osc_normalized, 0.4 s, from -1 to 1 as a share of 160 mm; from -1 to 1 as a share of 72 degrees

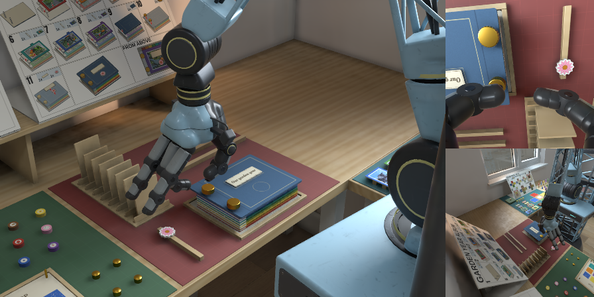R 479 148 89, -1 -1 -100, 2 100 -1, 32, tips 0 -29 158, 30 125 157, 0 26 160, -30 123 158. Camera -335 735 747, 68 -54 -50, -62 -78 0

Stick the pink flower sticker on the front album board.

[-0.012, 0.151, -0.079, 0.001, -0.001, 0.349, 0.58, 0.000, 0.000, 0.000, 0.000, 0.000, 0.000, 0.000, 0.000, 0.000, 0.000, 0.000, 0.000]
